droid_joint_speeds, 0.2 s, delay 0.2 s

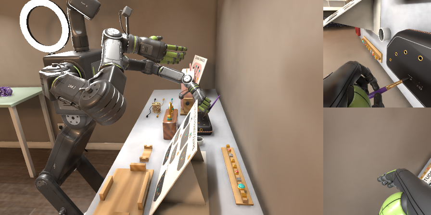R joints 86 38 -50 142 -135 88 -8, 412 -19 508, 45 89 -2, 82 -43 -38, 96, tips 15 -12 123, 21 106 124, 4 106 125, -13 107 122, -28 104 102. L joints 52 66 -68 90 118 -30 -121, 564 310 115, 78 0 -63, 8 99 9, 0, tips 18 -36 106, 19 -54 108, 7 -45 63, -10 -43 56, -22 -42 51. Torso joints 456. Base. Camera 557 -863 577, -21 91 -35, 98 21 -5

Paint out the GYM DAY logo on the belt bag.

[0.00, 0.00, 0.00, 0.00, 0.00, 0.00, 0.00, 0.00, 0.000, 0.000, 0.000, 0.000, 0.000, 0.000, 0.000, 0.000, 0.000, 0.000, 0.000, 0.000, 0.000, 0.000, 0.000, 0.07, -0.06, -0.09, 0.07, -0.22, 0.08, 0.25, 1.00, 0.000, 0.000, 0.000, 0.000, 0.000, 0.000, 0.000, 0.000, 0.000, 0.000, 0.000, 0.000, 0.000, 0.000, 0.000, 0.000, 0.000, 0.000, 0.00]
